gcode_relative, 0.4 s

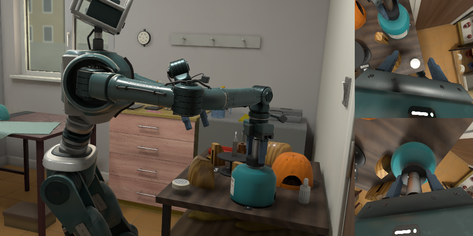R 586 -191 953, 0 -1 -100, 35 -94 1, 60. L 389 -144 1046, 32 -35 -88, -74 -67 -1, 77. Base. Camera 250 -1329 1284, 6 98 -18, 100 -5 5

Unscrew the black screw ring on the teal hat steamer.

T1 G91 G1 X-0.1 Y-0.7 Z-2.6 A0.4 B0.0 C1.0 S49.9
